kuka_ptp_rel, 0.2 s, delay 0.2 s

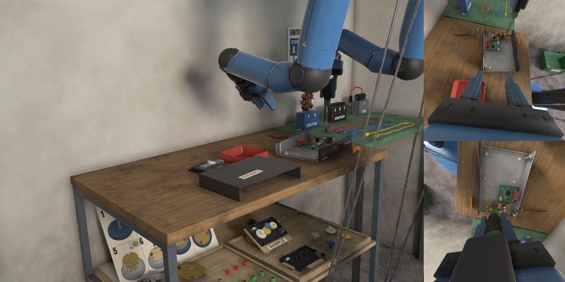R joints 5 3 112 0 -115 -122, 445 -248 213, 2 0 -100, 89 45 2, 30. L joints -4 9 92 45 -95 101, 491 29 206, 0 -71 -71, -100 0 0, 50. Torso joints 807. Base. Camera -465 1035 427, 76 -61 -24, -63 -77 -4

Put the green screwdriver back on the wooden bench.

R: PTP_REL {A1 -4.12, A2 1.47, A3 -1.88, A4 0.44, A5 -0.11, A6 25.18}
R: GRIP(0.3)
L: PTP_REL {A1 0.00, A2 0.08, A3 -0.14, A4 0.00, A5 0.03, A6 -0.02}
